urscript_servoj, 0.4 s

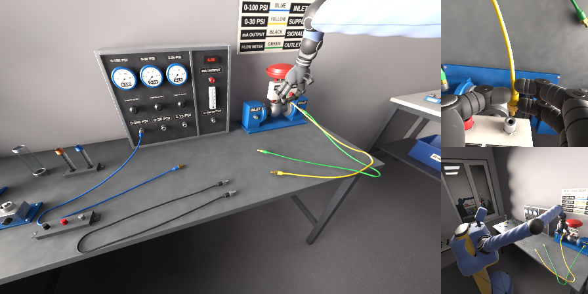R joints 125 38 -123 75 -75 24 19, 953 -392 203, 21 6 -98, -29 96 0, 5, tips 0 -16 160, 15 8 161, -15 14 162. Torso joints 555. Base. Head -3 36. Camera 144 -11 522, 80 -4 -59, -5 -100 0
servoj([2.1751, 0.6557, -2.1431, 1.3059, -1.3033, 0.4242, 0.3289])
rq_move(247)
set_thumb([0.000, -0.016, 0.160])
set_index([0.015, 0.008, 0.161])
set_middle([-0.015, 0.014, 0.162])
set_torso([0.555])
set_base([0.000, 0.000, 0.0000])
set_head([-0.0501, 0.6290])

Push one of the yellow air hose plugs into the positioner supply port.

servoj([2.1659, 0.6470, -2.1342, 1.2860, -1.3010, 0.4209, 0.3605])
rq_move(255)
set_thumb([0.000, 0.000, 0.149])
set_index([0.015, -0.005, 0.152])
set_middle([-0.015, -0.001, 0.152])
set_base([0.000, 0.000, -0.0001])
set_head([-0.0480, 0.6290])
